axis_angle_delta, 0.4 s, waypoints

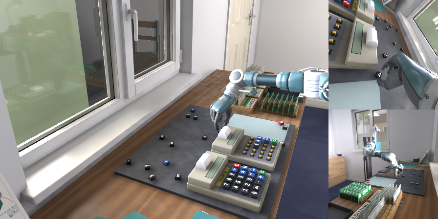R 558 -455 797, 0 0 -100, 49 87 0, 17, tips 15 24 125, 16 69 125, 6 43 74, -10 40 66, -22 39 59. Base. Camera 224 684 1413, 43 -80 -42, -88 -47 -1

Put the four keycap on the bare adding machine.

position: 0.1 0.1 -1.4; rotation: -0.63 -0.06 -0.77 0.3; thumb: 0.0 0.0 0.0; index: 0.0 -0.1 0.0; middle: 0.0 0.0 -0.1; ring: 0.0 0.0 0.0; little: 0.1 0.0 0.0
base: 0.0 0.0 0.0
